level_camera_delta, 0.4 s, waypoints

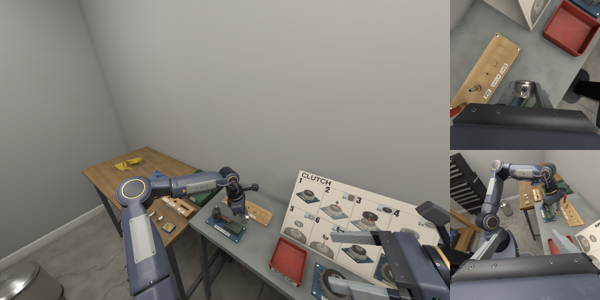R 225 328 167, -73 54 41, 58 17 80, 110. L 90 572 461, 34 94 -4, -13 0 -99, 40. Base. Camera 1554, 0 46 89, 100 0 0

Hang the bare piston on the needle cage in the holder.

R500500500500500500500 L472503486500533500460
